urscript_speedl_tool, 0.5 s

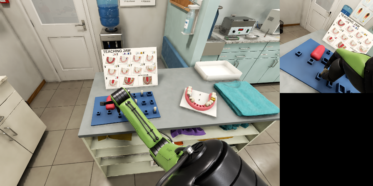R -126 581 504, -5 100 -1, -15 0 99, 4, tips 15 32 125, 16 59 126, 7 44 69, -10 40 61. Base. Head -42 42. Camera 663, 0 67 74, 100 0 0

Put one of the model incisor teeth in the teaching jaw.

speedl(in_tool([0.006, 0.001, -0.091, 0.00, -0.04, 0.00]), a=5)
rq_move(254)
set_thumb([0.000, 0.000, 0.000])
set_index([0.000, 0.000, 0.000])
set_middle([0.000, 0.000, 0.000])
set_ring([0.000, 0.000, 0.000])
set_base([0.000, 0.000, 0.000])
set_head([0.00, 0.00])
